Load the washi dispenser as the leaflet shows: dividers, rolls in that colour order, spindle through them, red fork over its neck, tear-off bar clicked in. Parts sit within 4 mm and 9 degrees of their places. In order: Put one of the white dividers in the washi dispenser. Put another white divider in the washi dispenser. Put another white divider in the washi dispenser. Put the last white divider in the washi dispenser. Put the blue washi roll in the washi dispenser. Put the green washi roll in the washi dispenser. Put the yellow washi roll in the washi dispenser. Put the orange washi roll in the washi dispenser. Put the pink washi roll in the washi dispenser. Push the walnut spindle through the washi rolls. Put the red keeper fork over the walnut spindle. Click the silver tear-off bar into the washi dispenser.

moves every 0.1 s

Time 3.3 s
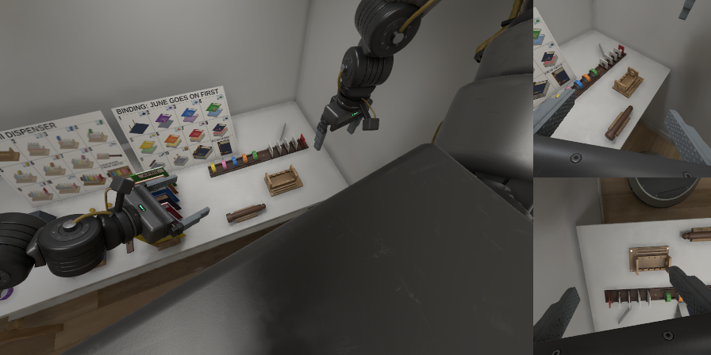C560 R549616348500600500414500450110e576490343 L456613304555553565574506433110e361588233

hold
B500500502
B500500508
B499500517
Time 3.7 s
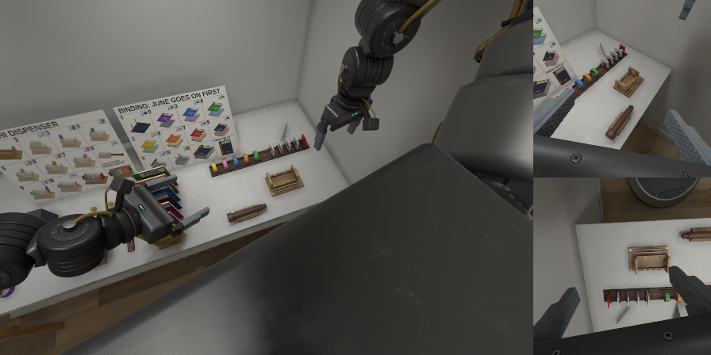C560 R549616348500600500414500450110e576490343 L456613304555553565574506433110e360588233

B499500526
L499500499 B499500534
R498499499 B498500541
R498500500 B498500549
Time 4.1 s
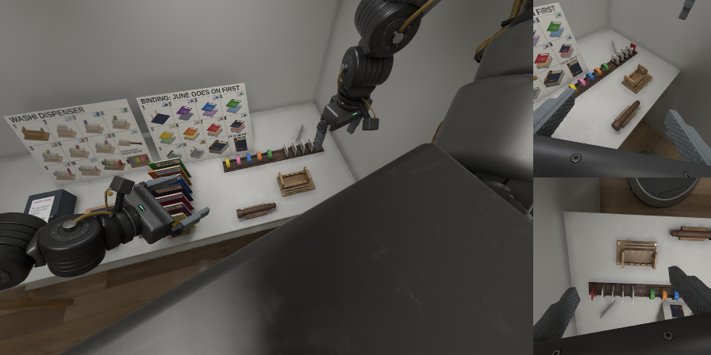C560 R549616348500600500414500450110e578490342 L456613304555553565574506433110e361588235

L499500499 B498500556
B497500562
R499499500 B497500566
B497500573
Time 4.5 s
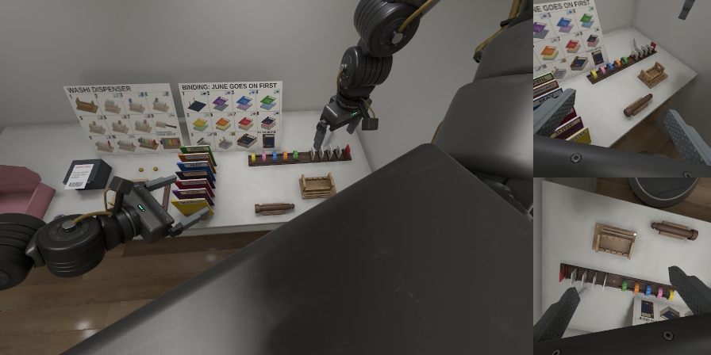C560 R549616348500600500414500450110e578490342 L455613303555553565574506433110e361588236

B497500576
B496500581
B497500583
B497500585
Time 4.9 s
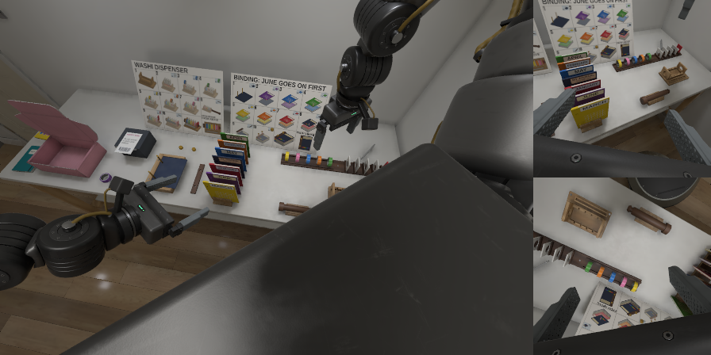C560 R549616348500600500414500450110e579490341 L456613303555553565574506433110e361588237

B496500584
B496500585
R500500499 B497500583
B497500582
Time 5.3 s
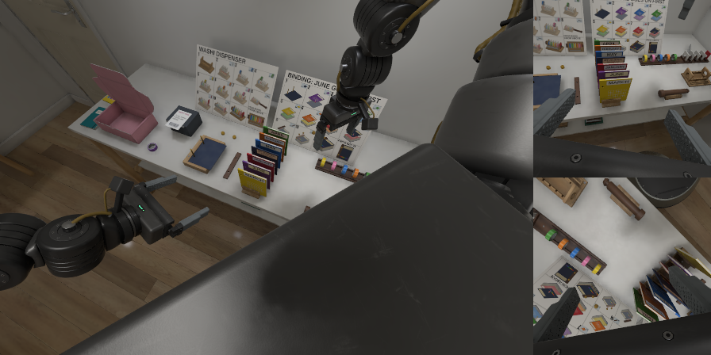C560 R549616348500600500414500450110e579490341 L456613303555553565574506433110e361588237

B496500580
B496500576
B497500572
B497500566
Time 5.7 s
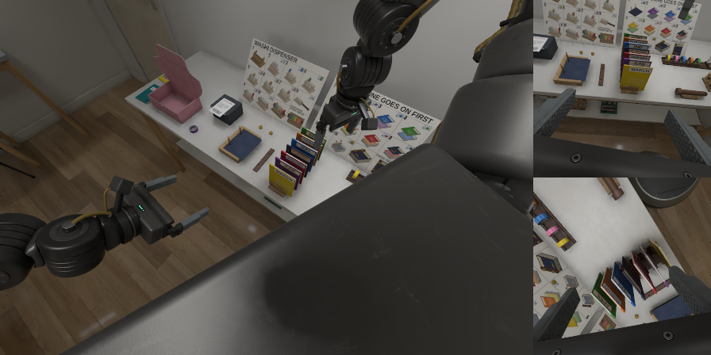C560 R549616348500600500414500450110e576490343 L456613303555553565574506433110e361588232

B497500562
R501500500 B498500556
B498500548
R501500500 B498500540
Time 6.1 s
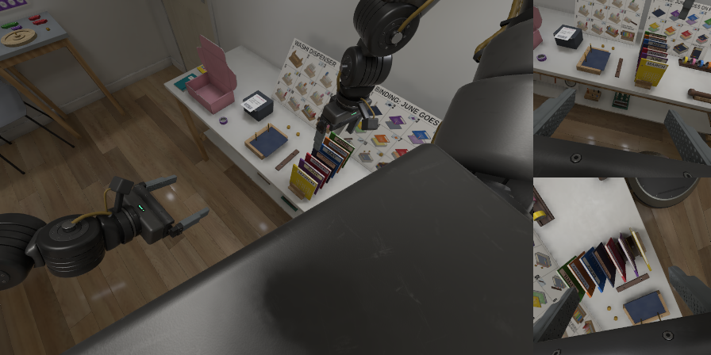C560 R549616348500600500414500450110e578490342 L456613303555553565574506433110e361588235

B499500533
B499500525
R501500500 B499500517
R502500500 L502500501 B500500508
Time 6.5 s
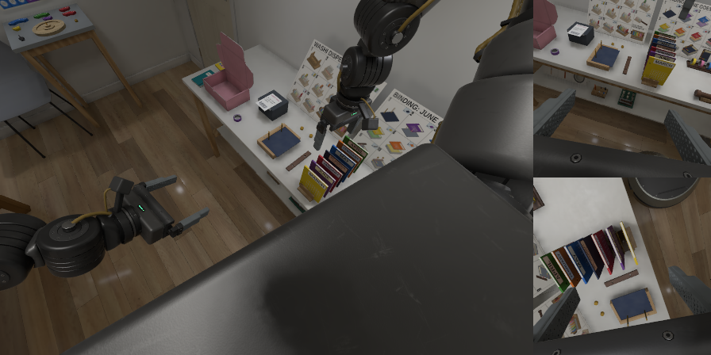C560 R549616348500600500414500450110e576490343 L456613304555553565574506433110e361588233

B505500502
B515500501
B529500503
B542500504
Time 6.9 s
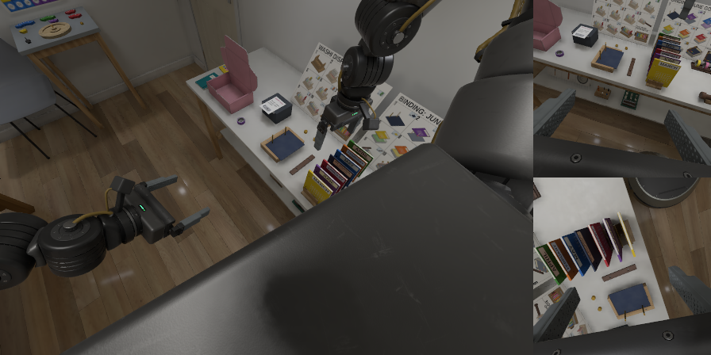C560 R549616349500600501414500450110e574490345 L455612304554553565574507433110e359588235

B552500505
L496502505 B558500506
B562500507
B562500508
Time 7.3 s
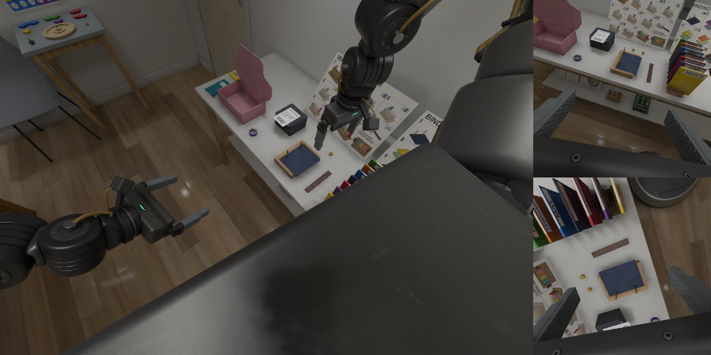C560 R549616348500600500414500450110e577490342 L456613303555553565574506433110e361588232

B559500508
B551500507
B541500506
R501499497 B530500505
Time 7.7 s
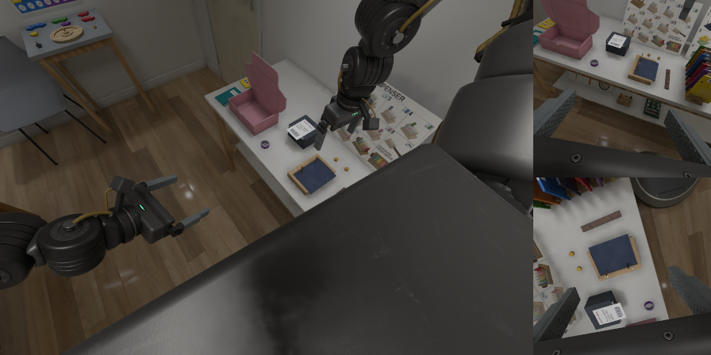C561 R549617348500600500414500450110e577490342 L456613303555553565574506433110e361588231

B516500503
B505500499
B500500492
B499500483
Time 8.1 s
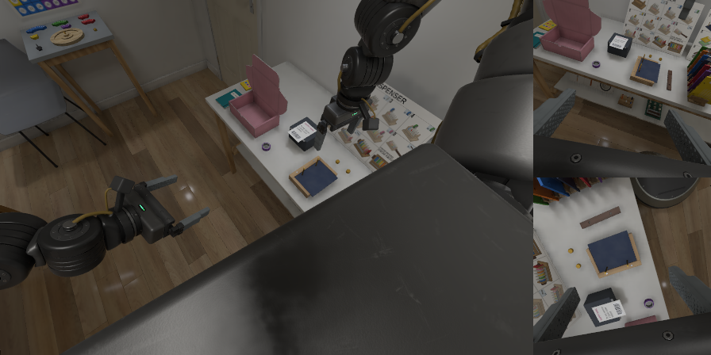C560 R549616348500600500414500450110e575490344 L456613304555553565574507433110e360588232

B499500475
R500501502 B500500468
B500500460
R501500500 B500500453
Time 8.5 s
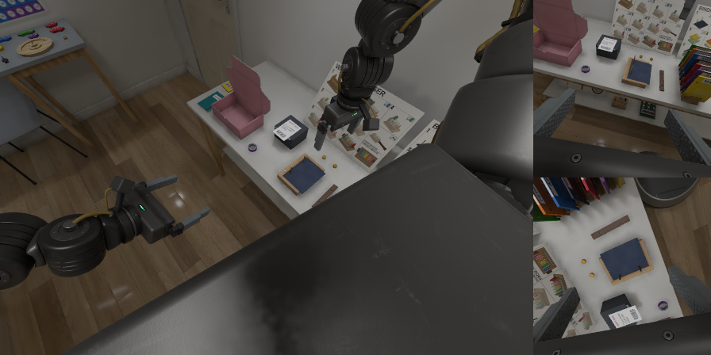C560 R549616348500600500414500450110e574490344 L456613303555553565574506433110e361588229

L502499499 B500500446
B500500440
B500500434
R501500500 B500500429
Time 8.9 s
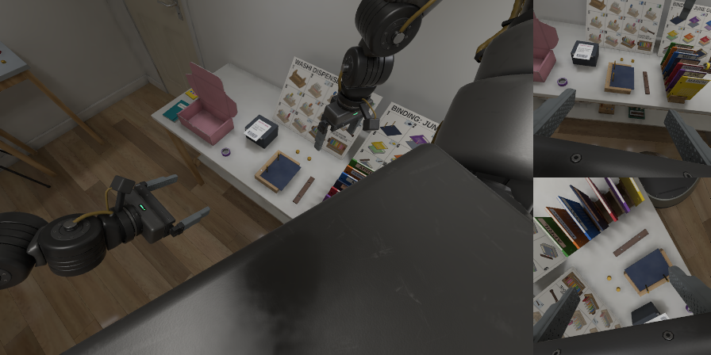C560 R549616348500600500414500450110e576490343 L456613304555553565574506433110e361588233

B500500425
R501500500 L501500500 B500500422
B500500419
B500500417
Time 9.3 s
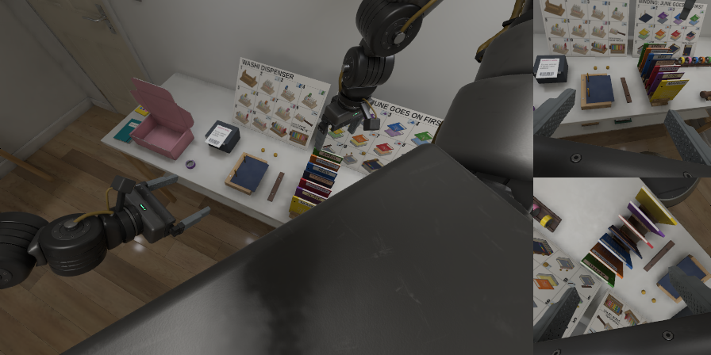C560 R550616348500600500414500450110e573490345 L456613304555553565574506433110e361588229

B500500417
B500500416
B500500415
B500500416
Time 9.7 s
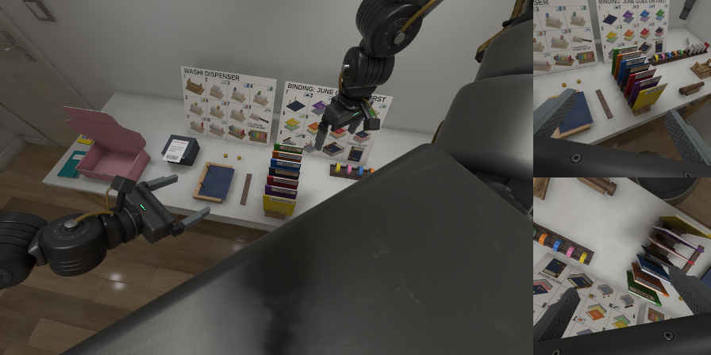C560 R550616348500600500414500450110e573490345 L456613304555553565574506433110e361588228

B500500417
B500500420
B500500425
B500500427
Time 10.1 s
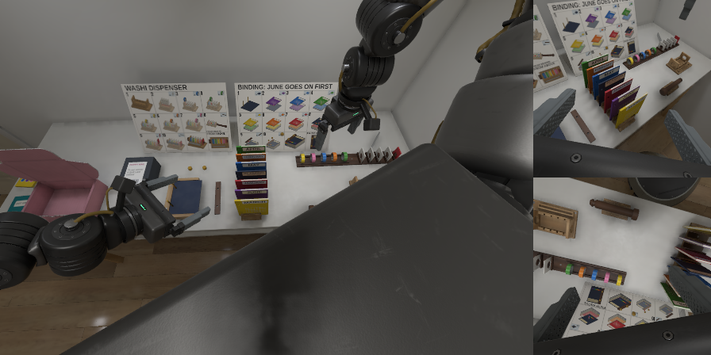C560 R550616348500600500414500450110e573490345 L456613304555553565574506433110e360588229

B500500432
B500500438
B500500446
B500500451
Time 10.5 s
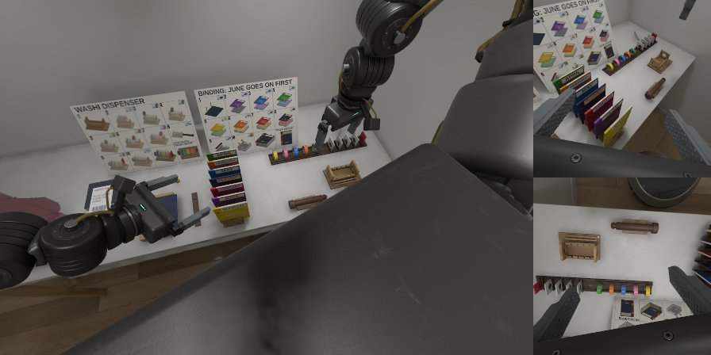C560 R550616348500600500414500450110e574490344 L456613304555553565574506433110e360588230

L499500499 B500500457
B500500465
R499500500 L499500499 B500500473
R498500500 B500500481
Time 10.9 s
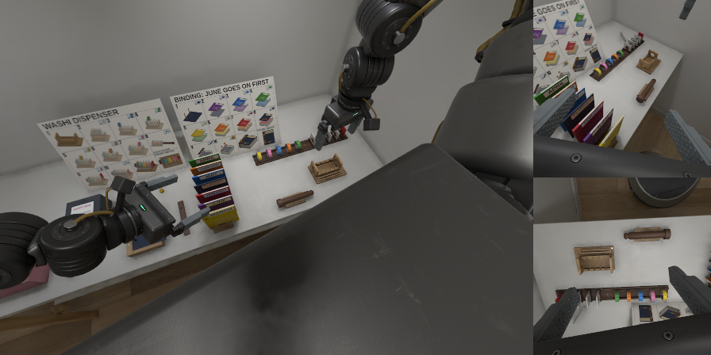C560 R549616348500600500414500450110e575490344 L456613304555553565574506433110e360588232

B500500489
L498500499
hold
hold
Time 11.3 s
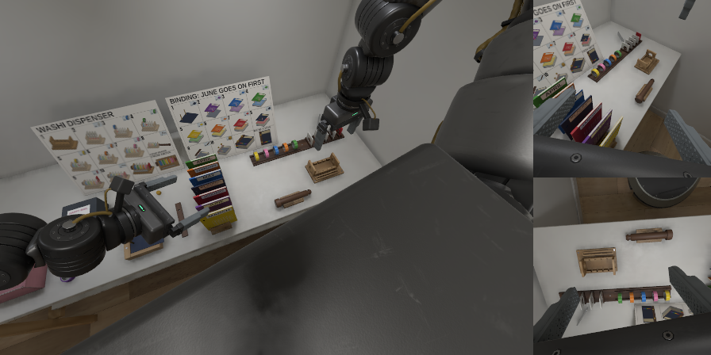C560 R549616348500600500414500450110e576490343 L456613304555553565574506433110e361588232

hold
hold
R501500500500478500500e523513502
R501500499500457500500e544528505
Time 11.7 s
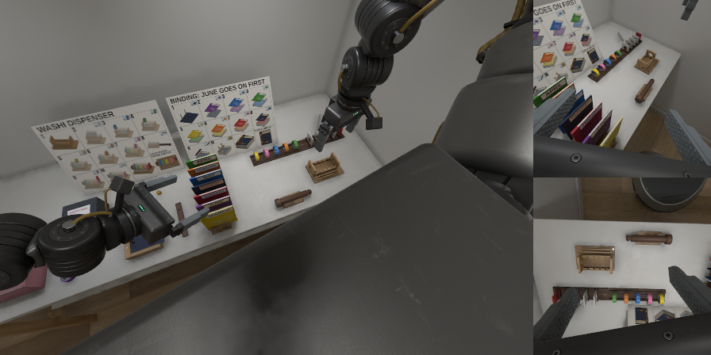C560 R549616348500600500419500442110e579492344 L456613304555553565574506433110e361588232

R501500500500446500500e545533505
R503501501501448500460
R507502503503463500460
R512502506505478500460
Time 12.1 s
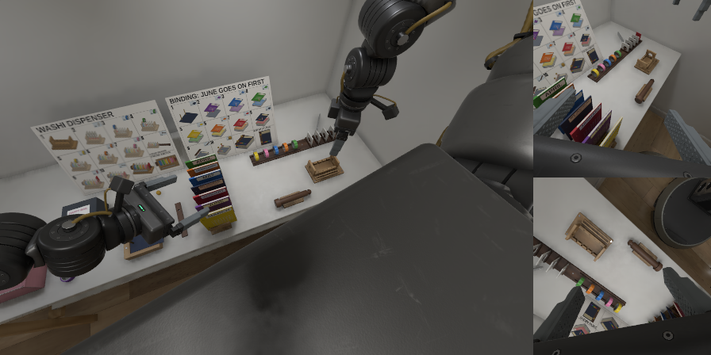C560 R551617349499600502476502403090e592501344 L456613303555553565574506433110e360588232

R519502509507486500460
R526504511509486501460
R528506513510485501460
R528507514511484500472
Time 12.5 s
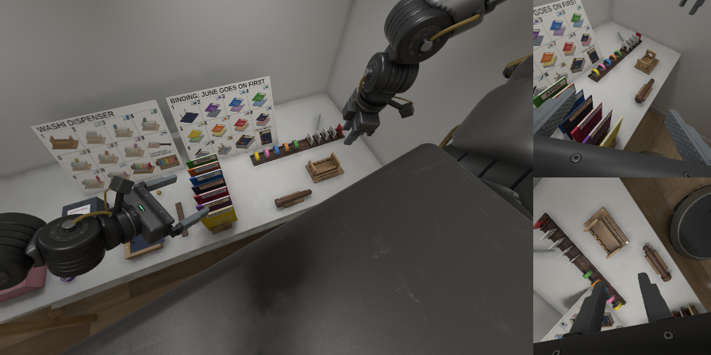C560 R561619354496599514497514401032e606506339 L456613304555553565574506433110e360588233

R525507514512484499500
R521508514512484499500
R519509513512485498500
R519509513512485498500
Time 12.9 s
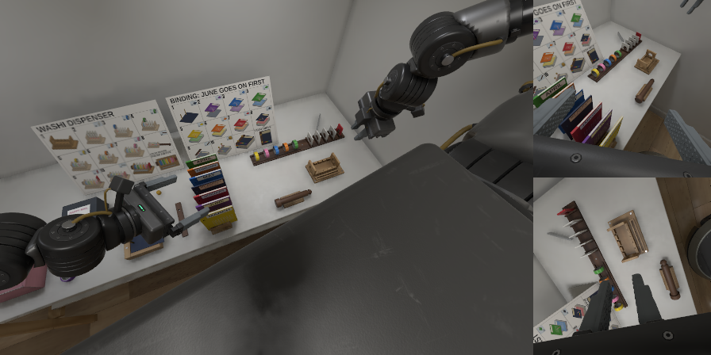C560 R570622359493595529519530406026e623518330 L456613304555553565574506433110e361588233

R517510513512485497500
R515512514512485496500
R513513513512485496500
R511513513512485496500
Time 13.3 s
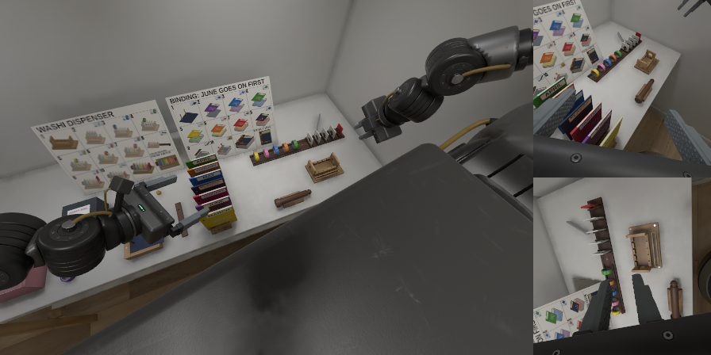C560 R575627365489590542539543419026e631526322 L456613303555553565574506433110e360588232

R510512514512486495500
R508513513512486494500
R506515514512486494500
R504516514512486494500
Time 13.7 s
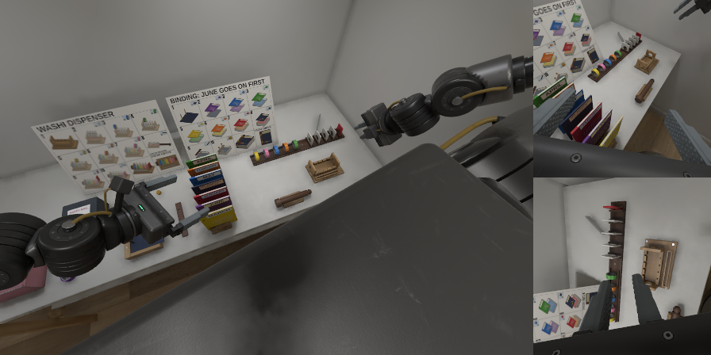C560 R579633371487583554558551436026e634530320 L456613304555553565574506433110e360588233

R503516514512486494500
R500515514512486493500
R498516514512486492500
R497517514512486492500
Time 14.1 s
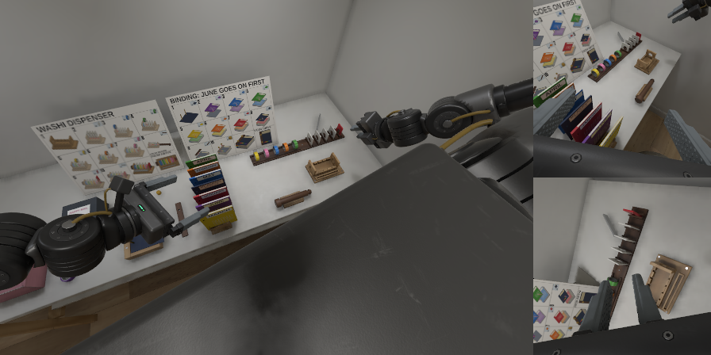C560 R579640376483575564574553458026e635539321 L456613304555553565574506433110e360588233

R496518513511486491500
R493518514511487490500
R491518515511487490500
R490518515510487490500
